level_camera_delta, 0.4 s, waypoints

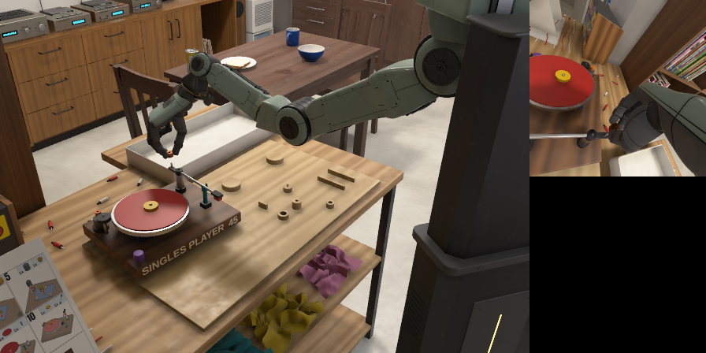R -274 691 1290, 0 100 -1, -96 0 -26, 10, tips 19 39 148, 31 68 150, 8 69 149, -14 52 68. Base. Camera 869, 0 52 86, 100 0 0

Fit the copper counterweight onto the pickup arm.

R502515500502499501490t501509498i499493498m500495498r500499501 B500500500
